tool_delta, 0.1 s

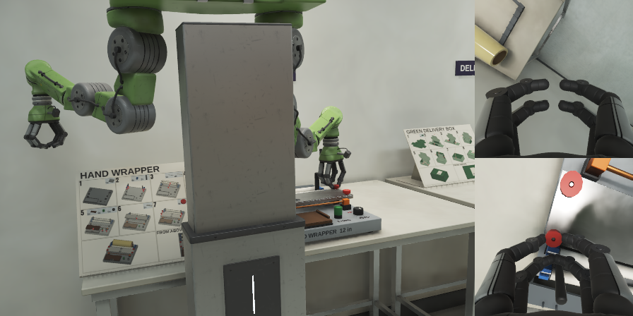R 348 350 1480, 2 100 -1, -81 1 -59, 20, tips 18 -18 146, 18 18 146, -18 5 142, -18 -5 141. L -658 150 1340, 0 100 0, -61 0 -79, 14, tips 18 15 131, 18 -15 131, -18 -15 130, -18 15 131. Base. Camera 462, -1 15 99, 100 4 0

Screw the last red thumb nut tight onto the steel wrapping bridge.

R502492500499501552485t500521490i500469484m500483491r500517491 L500500500t500500500i500500500m500500500r500500500 B500500500
